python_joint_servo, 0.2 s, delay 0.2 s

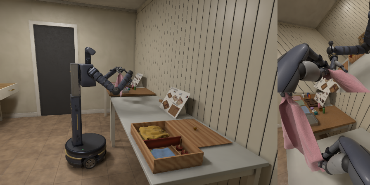R joints 42 35 -17 104 84 -90 16, 501 -143 264, -32 46 -83, 80 60 2, 0, tips 15 40 125, 21 51 126, 6 48 126, -12 47 122, -28 49 109. L joints 49 28 -23 96 122 -71 -57, 495 46 387, 2 -80 -59, 19 59 -79, 0, tips 13 -43 124, 22 -50 126, 2 -48 126, -13 -47 122, -28 -49 109. Torso joints 713. Base. Camera -378 -2128 605, 47 86 -21, 88 -47 4
right.servo_j([0.735, 0.610, -0.296, 1.814, 1.472, -1.574, 0.271])
right.gripper.move(0.000)
right.move_thumb(0.015, 0.040, 0.125)
right.move_index(0.021, 0.051, 0.126)
right.move_middle(0.006, 0.048, 0.126)
right.move_ring(-0.012, 0.047, 0.122)
right.move_little(-0.028, 0.049, 0.109)
left.servo_j([0.859, 0.495, -0.397, 1.680, 2.134, -1.242, -0.998])
left.gripper.move(0.000)
left.move_thumb(0.013, -0.043, 0.124)
left.move_index(0.022, -0.050, 0.126)
left.move_middle(0.002, -0.048, 0.126)
left.move_ring(-0.013, -0.047, 0.122)
left.move_little(-0.028, -0.049, 0.109)
torso.move(0.713)
base.move(0.000, 0.000, 0.000)

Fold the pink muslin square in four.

right.servo_j([0.754, 0.682, -0.263, 1.923, 1.462, -1.605, 0.316])
right.move_thumb(0.021, 0.079, 0.103)
right.move_index(0.019, 0.027, 0.114)
right.move_middle(0.005, 0.037, 0.119)
left.servo_j([0.805, 0.560, -0.406, 1.822, 2.055, -1.155, -0.907])
left.move_thumb(0.020, -0.079, 0.104)
left.move_index(0.019, -0.028, 0.115)
left.move_middle(0.006, -0.036, 0.119)
left.move_little(-0.028, -0.050, 0.109)
